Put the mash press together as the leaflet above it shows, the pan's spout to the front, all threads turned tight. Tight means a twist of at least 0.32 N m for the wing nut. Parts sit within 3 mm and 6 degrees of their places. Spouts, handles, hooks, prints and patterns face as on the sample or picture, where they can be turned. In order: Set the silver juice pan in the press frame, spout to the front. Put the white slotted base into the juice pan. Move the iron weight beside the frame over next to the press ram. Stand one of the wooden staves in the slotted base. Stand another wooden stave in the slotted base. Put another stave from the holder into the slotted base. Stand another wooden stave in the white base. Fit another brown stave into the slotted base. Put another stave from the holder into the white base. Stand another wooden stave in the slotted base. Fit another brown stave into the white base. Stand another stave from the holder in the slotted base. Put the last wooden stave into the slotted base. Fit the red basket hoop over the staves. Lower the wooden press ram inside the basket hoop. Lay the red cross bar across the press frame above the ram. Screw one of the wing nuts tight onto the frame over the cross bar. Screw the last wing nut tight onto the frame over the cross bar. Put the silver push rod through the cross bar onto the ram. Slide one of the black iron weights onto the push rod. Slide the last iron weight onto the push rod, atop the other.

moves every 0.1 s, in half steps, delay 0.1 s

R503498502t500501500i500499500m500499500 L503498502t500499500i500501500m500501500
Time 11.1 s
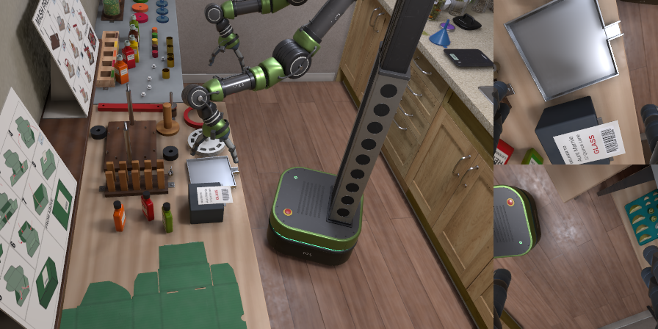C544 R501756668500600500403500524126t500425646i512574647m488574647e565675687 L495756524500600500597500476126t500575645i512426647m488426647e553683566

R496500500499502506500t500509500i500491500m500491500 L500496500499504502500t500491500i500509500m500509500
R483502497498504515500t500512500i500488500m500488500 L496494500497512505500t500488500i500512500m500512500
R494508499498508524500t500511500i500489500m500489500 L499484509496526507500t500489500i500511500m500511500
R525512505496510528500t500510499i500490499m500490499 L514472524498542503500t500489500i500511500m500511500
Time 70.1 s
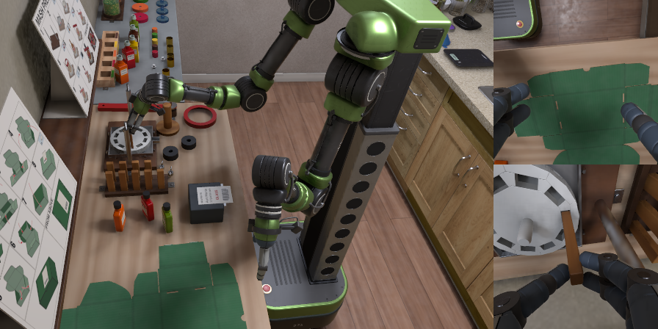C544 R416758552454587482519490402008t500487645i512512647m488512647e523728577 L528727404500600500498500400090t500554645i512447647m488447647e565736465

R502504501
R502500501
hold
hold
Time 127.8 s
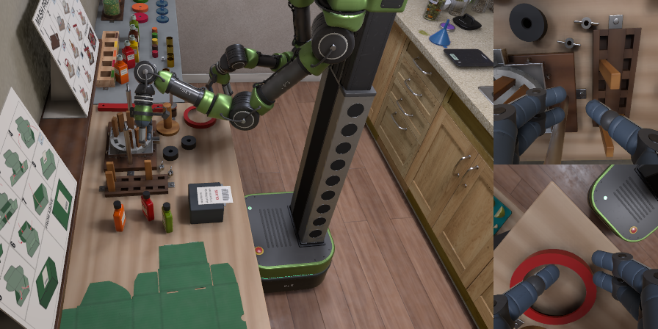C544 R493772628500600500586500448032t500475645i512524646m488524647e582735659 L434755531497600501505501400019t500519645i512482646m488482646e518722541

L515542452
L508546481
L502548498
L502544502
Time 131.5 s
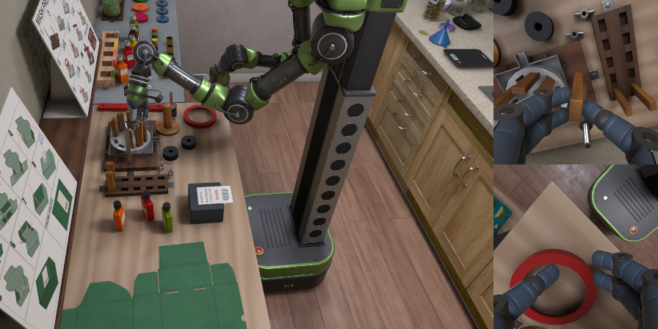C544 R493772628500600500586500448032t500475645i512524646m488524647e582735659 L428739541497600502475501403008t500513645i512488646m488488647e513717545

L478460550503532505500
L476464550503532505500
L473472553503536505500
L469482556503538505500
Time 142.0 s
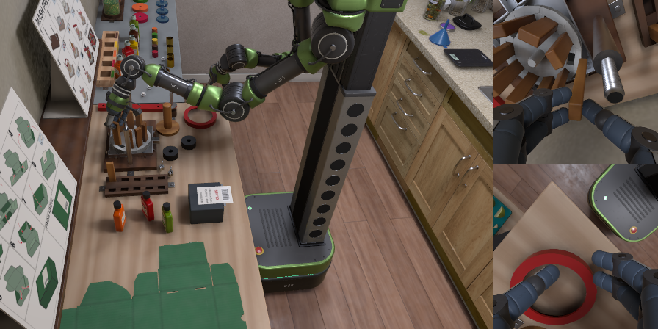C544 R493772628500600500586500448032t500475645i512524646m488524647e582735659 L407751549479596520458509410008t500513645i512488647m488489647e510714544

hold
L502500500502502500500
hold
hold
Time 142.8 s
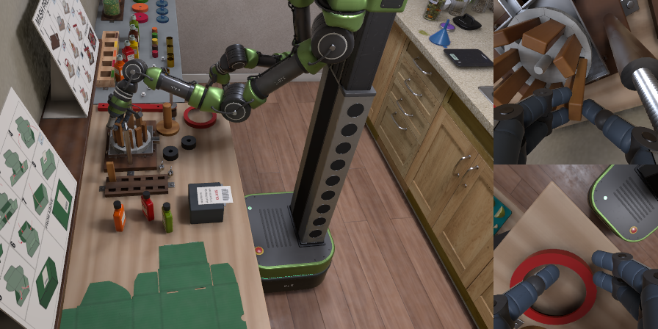C544 R493772628500600500586500448032t500475645i512524646m488524647e582735659 L407754552480596521454510412008t500513645i512488647m488489647e511715544

L502510509
L502512502
L502512500500500500500
L502514498
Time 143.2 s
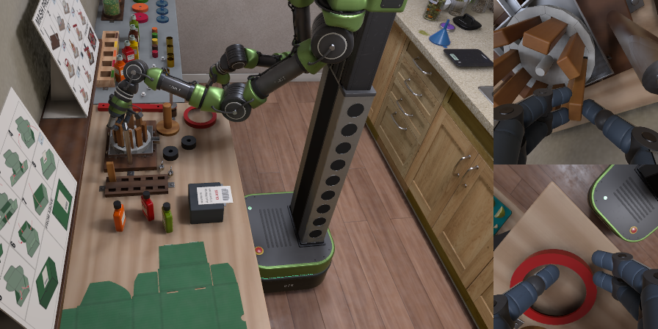C544 R493772628500600500586500448032t500475645i512524646m488524647e582735659 L407756554480596521452509413008t500513645i512488647m488489647e511715545

L502514498
hold
L502504499
hold
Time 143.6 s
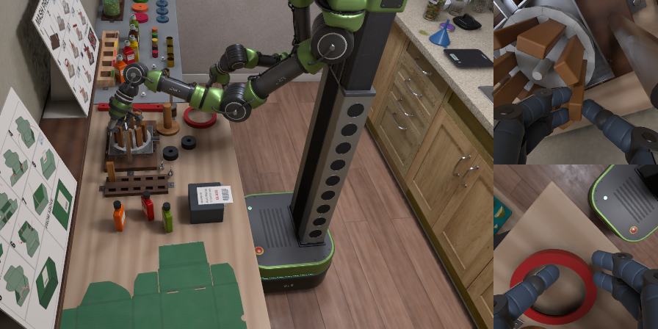C544 R493772628500600500586500448032t500475645i512524646m488524647e582735659 L407759553480596521453509412008t500513645i512488647m488489647e511716545

hold
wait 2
L502508500
L502518500i500509496
hold
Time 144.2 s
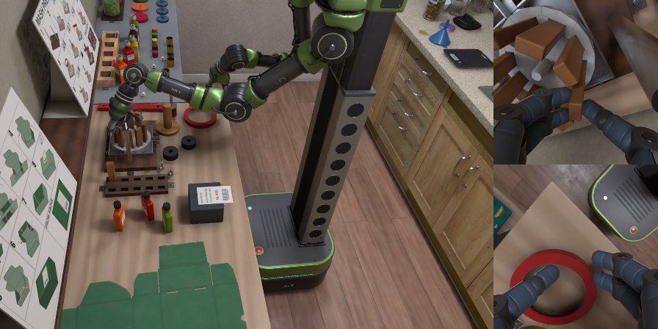C544 R493772628500600500586500448032t500475645i512524646m488524647e582735659 L407759553480596521453509412008t500513645i512488647m488489647e511716545

L502510500t500493498i500507498m500507498
L500500500t500497499i500502499m500502499
L502496500t500501500i500499500m500499500
Lt500502500i500498500m500498500
L502490500t500503500i500497500m500497500
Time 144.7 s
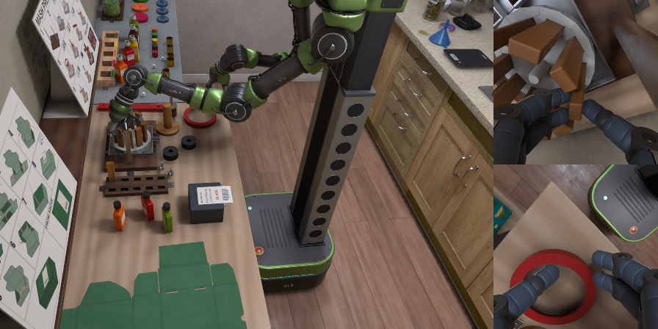C544 R494772628500600500586500448032t500475645i512524646m488524647e582735659 L407761554480596521453509412010t500514645i512487647m488488647e511716545

L504474501500502500500t500503500i500496500m500496500
L503456503i500496500m500496500
L502442499500500500500
L501438488500494500500t500501500
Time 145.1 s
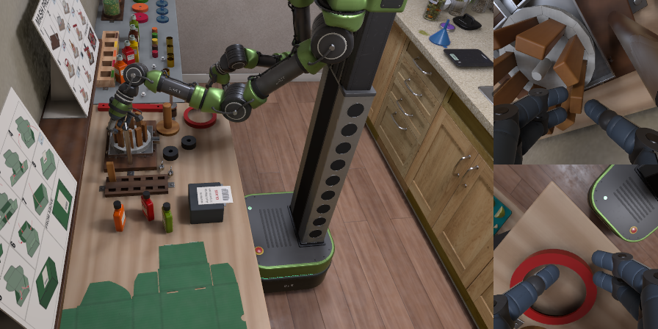C544 R493772628500600500586500448032t500475645i512524646m488524647e582735659 L407758554480596521452509413017t500518645i512484647m488484647e511716545

L496444462500478502500t500501500
L492454435497462503500
L489468407495446505500
L487478388492436506500
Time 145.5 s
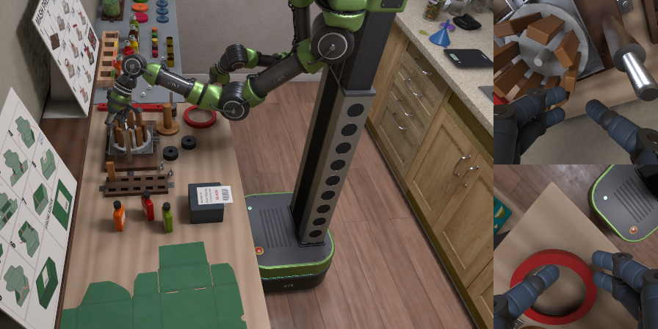C544 R493772628500600500586500448032t500475645i512524646m488524647e582735659 L406749549478596519460509409019t500519645i512482647m488482647e509714544

L492494383493434505500
L497508387491440504500
L508534395492450500500
L515554407493458496500
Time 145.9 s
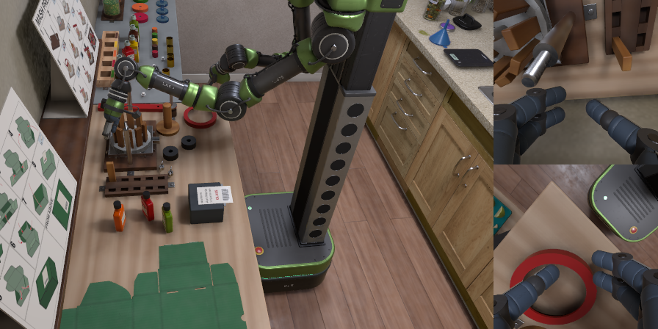C544 R493772628500600500586500448032t500475645i512524646m488524647e582735659 L404747531471595506495504400019t500519645i512482647m488482647e506711540

L519564428493470494500
L516564450495480495500
L510558476
L504552493498498500500
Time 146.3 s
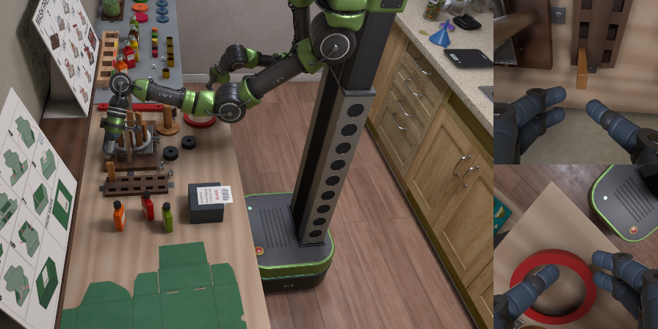C544 R493772628500600500586500448032t500475645i512524646m488524647e582735659 L406757517473596496515500401020t500519645i512482647m488482647e505710536

L502546500
L502540502
L502528500
L502514500
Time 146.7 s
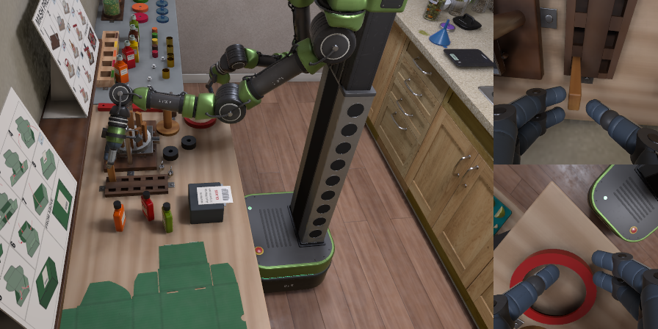C544 R493772628500600500586500448032t500475645i512524646m488524647e583735659 L406765516473596495516499401020t500519645i512482647m488482647e505710536

hold
hold
hold
L503500503502500500500t500495500i500505500m500506500
L503502503
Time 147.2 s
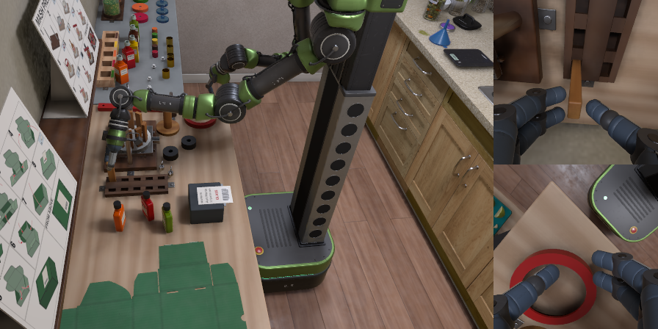C544 R493772628500600500586500448032t500475645i512524646m488524647e582735659 L406767516473596495515499401019t500519645i512482647m488483647e505710536

Lt500495500i500505500m500506500
Lt500495500i500505500m500506500
Lt500500499i500505500m500501500
L502496500t500497499i500502499m500503499
L500476500500498500500t500493497i500504498m500506497
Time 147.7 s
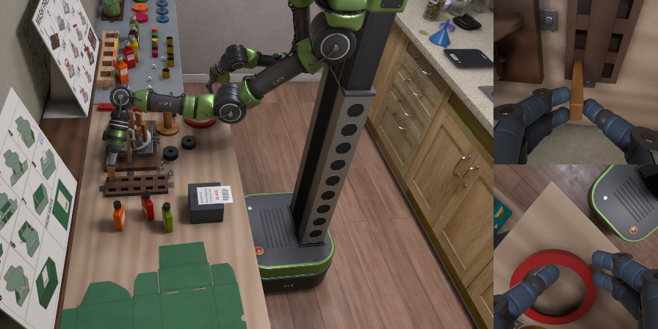C544 R493772628500600500586500448032t500475645i512524646m488524647e582735659 L407768517473596496515500401010t500515646i512487647m488488648e506711536

L498452500t500488495i500506497m500508496
L513438499500506502500i500507497m500508496
L535440500502516502500i500508497m500509497
L571450504503534503500
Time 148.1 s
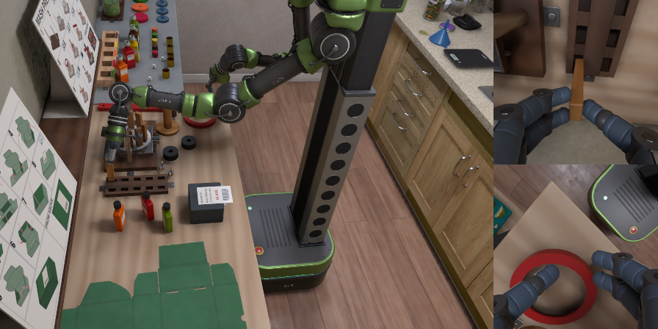C544 R493772628500600500586500448032t500475645i512524646m488524647e582735659 L406762517473596496516500401008t500513645i512488647m488489647e506711536

L594456511505548503500
L601464532505558503500m500509496
L595472553506562501500
L578478582504562499500
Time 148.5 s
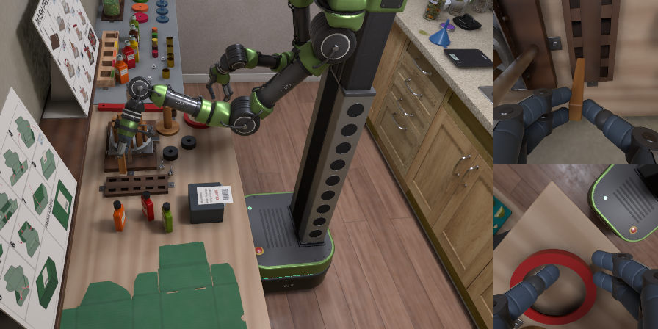C544 R494772628500600500586500448032t500475645i512524646m488524647e583735659 L419755519471596505493503400008t500513645i512488647m488489647e520723535

L565484603503562497500
L552486621503560497500
L547488628501560496500
L540488630502558498500
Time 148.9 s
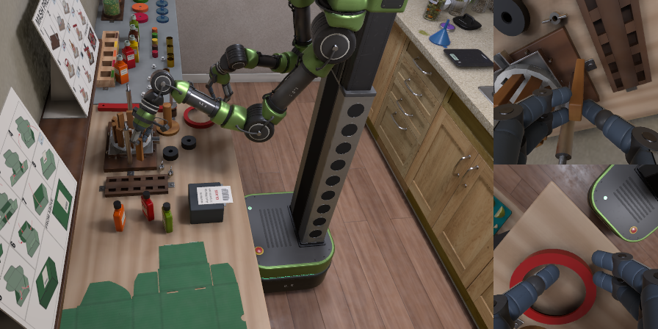C544 R493772628500600500586500448032t500475645i512524646m488524647e582735659 L431751537477596517455505411008t500513645i512488647m488489647e533730539

L535490631502558498500
L528494628502556498500
L515496621500556498500
L495502601500550500500
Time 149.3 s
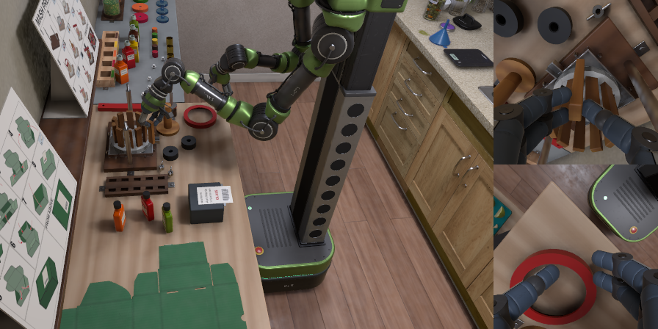C544 R494772628500600500586500448032t500475645i512524646m488524647e582735659 L436750556484596523431506428008t500513645i512488647m488489647e535731543

L475506581500544502500
L457516552499536506500
L450524530496528507500
L462520514
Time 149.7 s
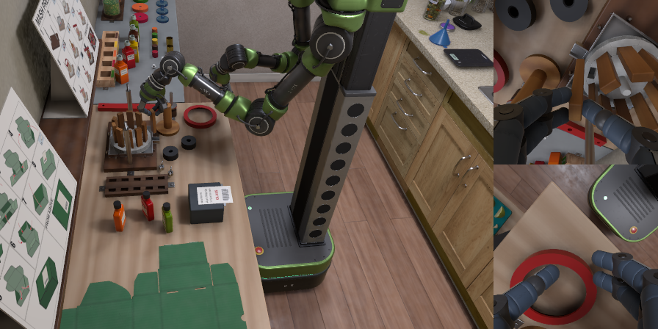C544 R493772628500600500586500448032t500475645i512524646m488524647e582735659 L433752571490596526414505450008t500513645i512488647m488489647e531729547

L480512506499508504500
hold
hold
hold
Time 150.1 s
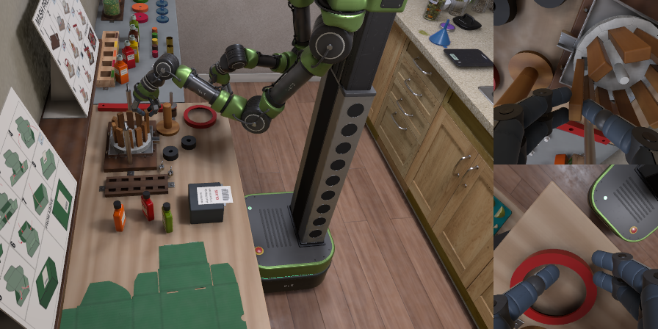C544 R493772628500600500586500448032t500475645i512524646m488524647e582735659 L429754573490596526411502455008t500513645i512488647m488489647e530728547

hold
Li500509496
L502498498
L503498497
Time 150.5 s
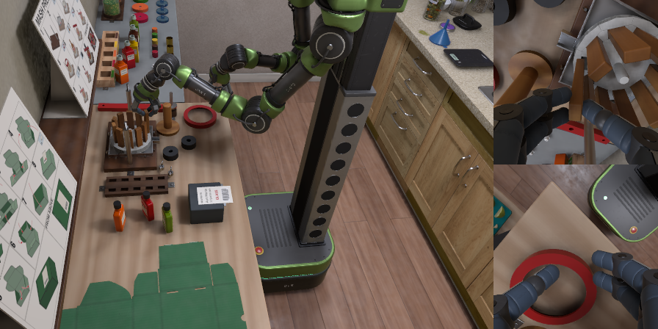C544 R493772628500600500586500448032t500475645i512524646m488524647e582735659 L429754573489596526411502455008t500513645i512488646m488489647e530728547

hold
hold
hold
L490504498500502498500
L482506498501504496500
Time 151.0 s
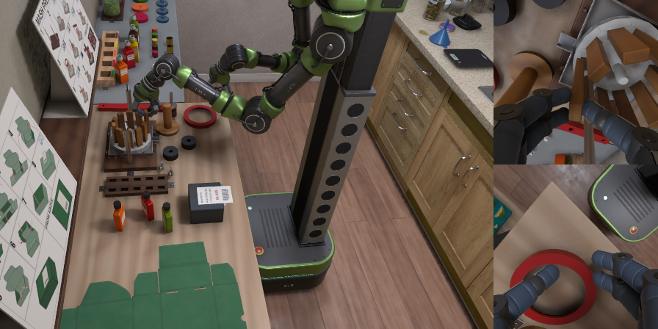C544 R493772628500600500586500448032t500475645i512524646m488524647e582735659 L429754572489596526411502455008t500513645i512488646m488489647e530728547

L482510498
L490510500
L496512499
L500512498
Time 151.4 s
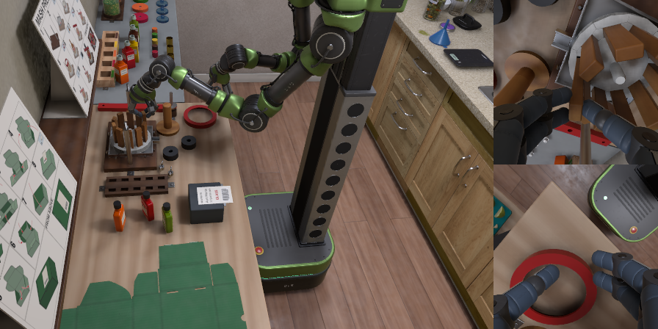C544 R493772628500600500586500448032t500475645i512524646m488524647e582735659 L426756572492596526410504456008t500513645i512488646m488489647e527727547

L502514498
L504514499
hold
hold
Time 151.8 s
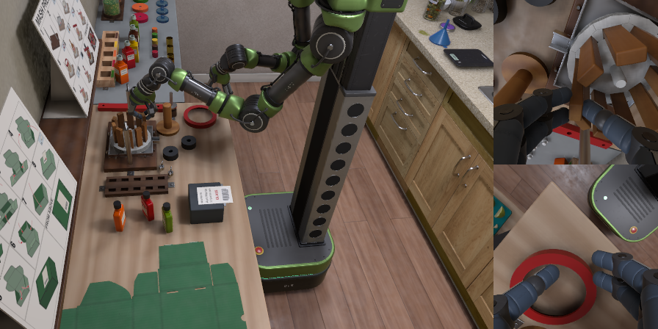C544 R494772628500600500586500448032t500475645i512524646m488524647e582735659 L426758572492596526410504456008t500513645i512488646m488489647e527727547

hold
hold
R502500492503484505500 L502510498
R499500485506464512500 L502518498
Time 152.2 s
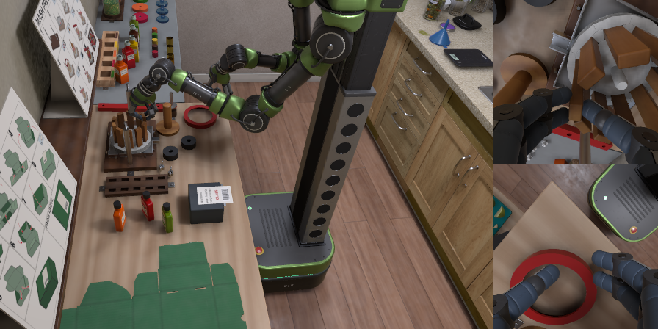C544 R493772628500600500586500449032t500475645i512524646m488524647e582735659 L426759572492596526410504456008t500513645i512488646m488489647e528727547

R499506477508444518500 L500518498t500491497
R498512475509432525500 Lt500493498i500507498m500507498
R496518474506426528500 L500500500t500498499i500502499m500502499
R495524476504426528500 L502498500t500501500i500499500m500499500
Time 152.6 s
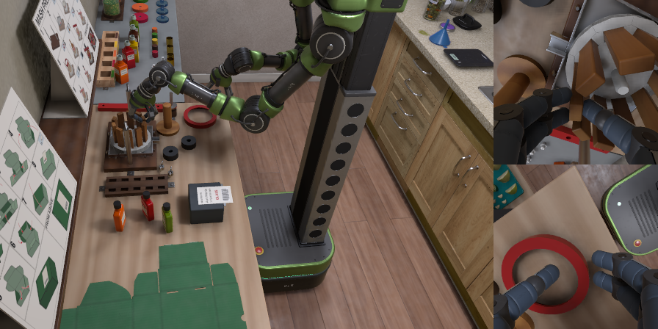C544 R493774624490599503597511477032t500475645i512524646m488524647e586733664 L426761572492596526410504456008t500513645i512488646m488489647e528727546

R494534480501436523500 L502496500t500502500i500498500m500498500
R495542485498450518500 L502490500t500503500i500497500m500497500
R498536489498470510500 L500472502500502500500t500503500i500496500m500496500
L499452504t500503500m500495500
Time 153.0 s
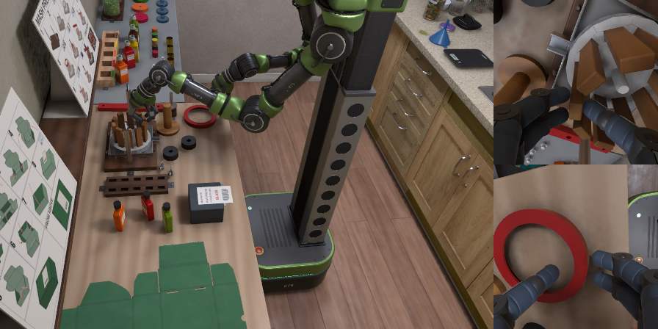C544 R491779621478597498597522512032t500475645i512524646m488524647e595729668 L426761572492596526410504456014t500516645i512485646m488486647e528727546

L505442495500500500500t500511500i500489500m500488500
L519442480500494500500t500519500i500482500m500481500
L542454452496484499500t500525500i500475500m500475500
L562464426495476497500t500527500i500472500m500473500
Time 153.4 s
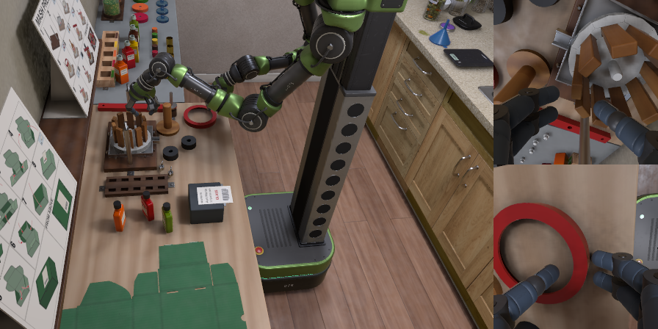C544 R491781621477597497596524515032t500475645i512524646m488524647e596728667 L427752571491596526411504455042t500530645i512472647m488471647e527726547

L577474405493470496500t500520500i500479500m500479499
L584482392493466496500m500488499
L588488387493464496500
L590490385491464494500
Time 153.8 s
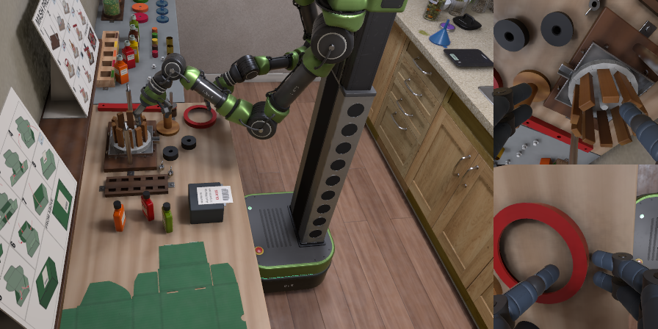C544 R491781621477597496596524515032t500475645i512524646m488524647e596728667 L439748556489597521420503441088t500553646i512448647m488448647e534731543

L590492385491464494500
L590492385492464492500
L588494385492464492500
L589496383494464492500
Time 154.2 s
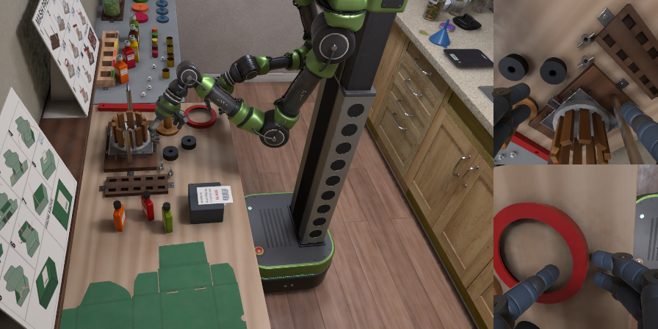C544 R491781621477597496596524515032t500475645i512524646m488524647e596728667 L453746537488598514433503425090t500554646i512447647m488448646e544735538

L589498383494464492500
L590498383494464492500
L590500385492464492500
L588500385494464490500
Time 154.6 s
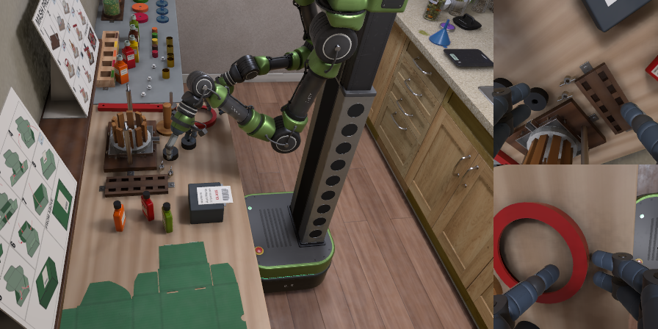C544 R491781621477597497596524515032t500475645i512524646m488524647e596728667 L467746517489599509450502413090t500554646i512447647m488448646e553737535

L588502385494464490500
L588504385494464490500
L588504385494464490500
L588506385494464490500
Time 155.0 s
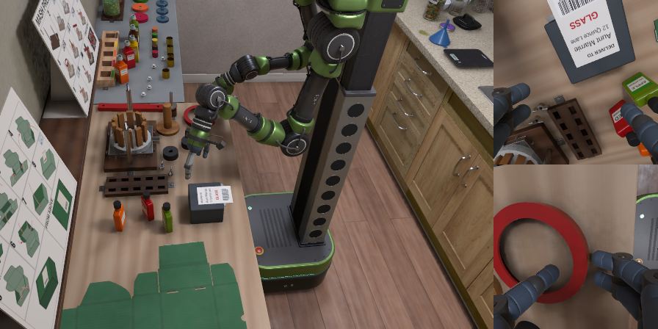C544 R491781621477597497596524515032t500475645i512524646m488524647e596728667 L481746498493600504469502405090t500554646i512447647m488448646e559739532

L588506387496464491500
L585508388496466491500
L574510400496470491500
L561510415495474493500
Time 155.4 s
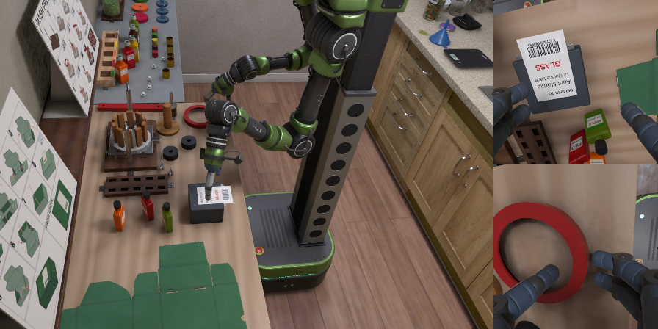C544 R491781621477597497596524515032t500475645i512524646m488524647e596728667 L495748480497600501489501401090t500554646i512447647m488448646e562739530

L539506445
L520502474498492498500
hold
hold
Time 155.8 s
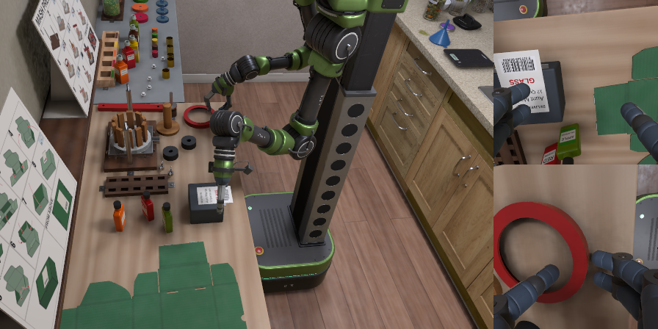C544 R491781620477597497596524515032t500475645i512524646m488524647e596728667 L502749471500600500498500400090t500554646i512447647m488448646e563739529

hold
L500500500
R502502502
R501514502500498502500
R501528502
R502538500
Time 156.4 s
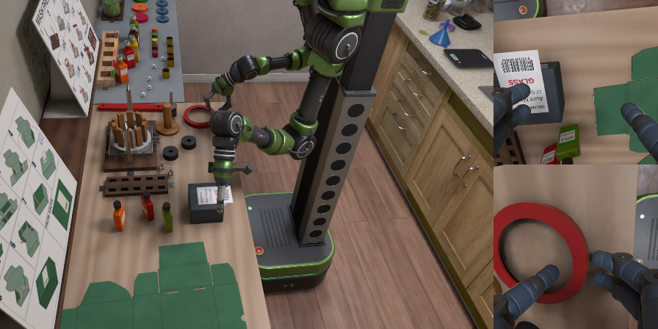C544 R491781621476597496596524515032t500475645i512524646m488524647e596728667 L502749470500600500498500400090t500554646i512447647m488448646e563739529

R500540500
R500530500
hold
hold
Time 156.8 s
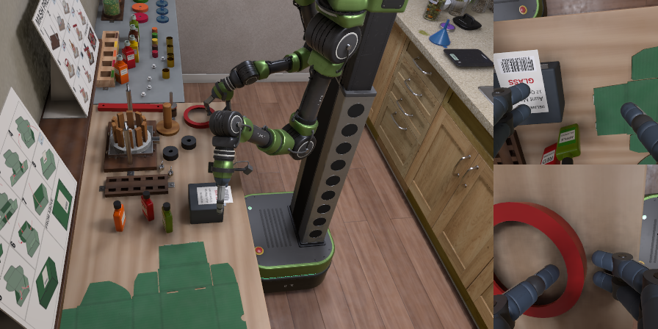C544 R491788621476597496596524516032t500475645i512524646m488524646e596728667 L502749470500600500498500400090t500554646i512447647m488448646e563739529

Rt500504500i500497500m500497500
Rt500505500i500496501m500496501
Rt500505500
Rt500505500i500497501m500496501
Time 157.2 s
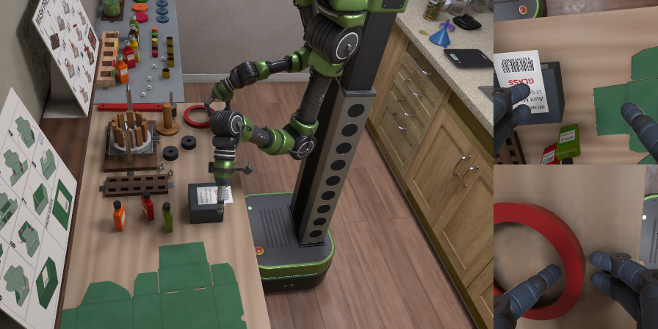C544 R491788621476597496596524516026t500478645i512521646m488521646e596728667 L502749470500600500498500400090t500554646i512447647m488448646e563739529

Rt500505500i500496500m500496500
Rt500505500i500495500m500495500
Rt500505500i500496500m500495500
Rt500505500i500496500m500496500
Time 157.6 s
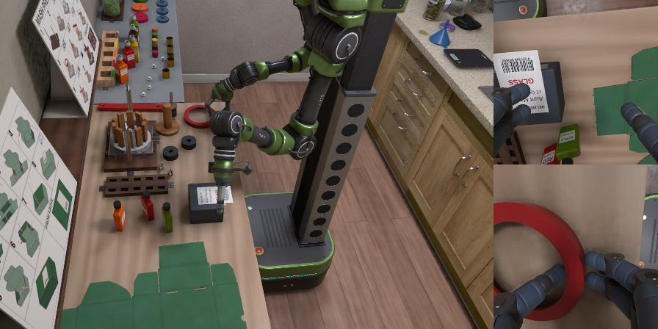C544 R491788621476597496596524516015t500484645i512516646m488516646e596728667 L502749470500600500498500400090t500554646i512447647m488448646e563739529

Rt500501500i500501500m500499500
Rt500511495i500493497m500493497
Rt500521489i500485493m500485493
Rt500527484i500479490m500479490
R502498500i500480491
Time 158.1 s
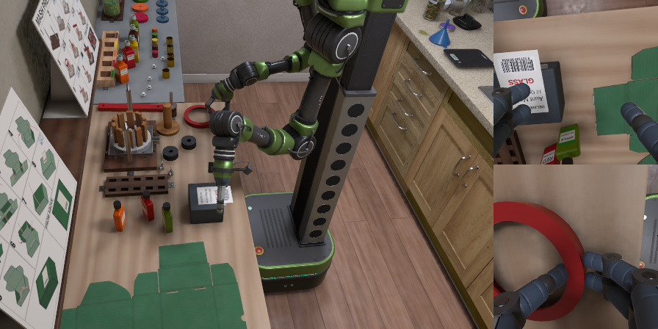C544 R491788621476597496596524516010t500486645i512514646m488514646e596728667 L502749470500600500498500400090t500554646i512447647m488448646e563739529

R502490500t500525486
R502480500t500523488m500479491
R502470500t500516492i500481491m500479490
R502470500t500511495i500481491m500480490
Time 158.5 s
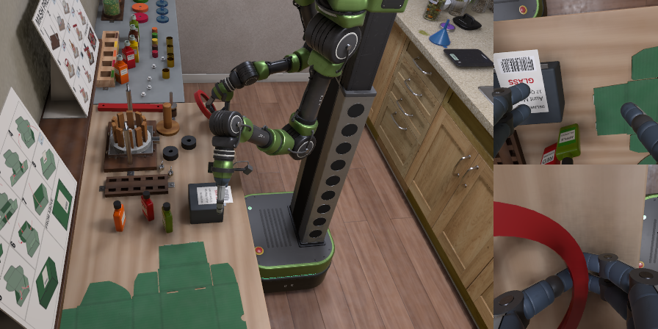C544 R491787621476597496596524516000t500497639i512510644m488511645e596728667 L502749470500600500498500400090t500554646i512447647m488448646e563739529

R502478500
hold
R502494502
hold
